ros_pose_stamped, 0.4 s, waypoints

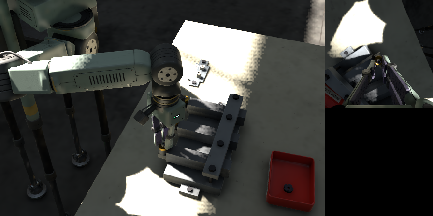R 645 -42 89, -1 0 -100, -99 14 0, 16. Base. Camera 1134 -553 895, -50 51 -70, 72 70 0
pose: {position: {x: 0.6446, y: -0.0416, z: 0.0885}, orientation: {x: 0.657, y: -0.754, z: -0.001, w: 0.003}}
gripper: {position: 0.0158}
base: {forward: 0.0000, left: 0.0000, turn_left: 0.000}

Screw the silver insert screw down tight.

pose: {position: {x: 0.6412, y: -0.0426, z: 0.0895}, orientation: {x: 0.831, y: -0.557, z: 0.000, w: 0.003}}
base: {forward: -0.0002, left: 0.0000, turn_left: 0.000}
